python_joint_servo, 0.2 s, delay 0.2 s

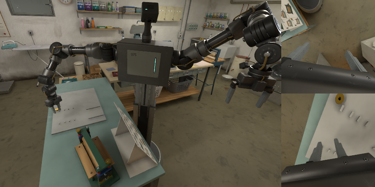R joints 78 91 -130 86 -39 4 10, 222 -692 918, 0 1 -100, -97 23 1, 37. L joints -17 135 18 105 -71 40 127, 426 485 1356, 0 0 -100, 0 100 0, 110. Torso joints 921. Base. Camera 980 140 1668, -84 -14 -52, -20 98 5
right.servo_j([1.368, 1.590, -2.268, 1.500, -0.677, 0.067, 0.170])
right.gripper.move(0.037)
left.servo_j([-0.294, 2.363, 0.313, 1.840, -1.242, 0.693, 2.208])
left.gripper.move(0.110)
torso.move(0.921)
base.move(0.000, 0.000, 0.000)

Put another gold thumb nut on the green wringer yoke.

right.servo_j([1.110, 1.525, -2.424, 1.191, -0.270, 0.350, 0.042])
left.servo_j([-0.293, 2.364, 0.312, 1.839, -1.243, 0.694, 2.207])
